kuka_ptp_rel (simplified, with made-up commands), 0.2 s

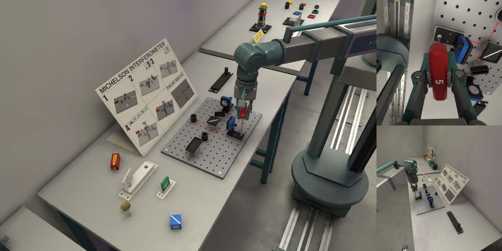R joints 35 96 102 102 0 -96 -52, 588 -383 135, 0 0 -100, 28 -96 0, 15. Torso joints 685. Base. Camera 1318 -129 800, -61 -41 -68, -51 86 -6

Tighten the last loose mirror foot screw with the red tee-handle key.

PTP_REL {A1 0.04, A2 0.00, A3 0.0, A4 0.0, A5 -0.06, A6 0.04, A7 -25.74}
GRIP(0.0)
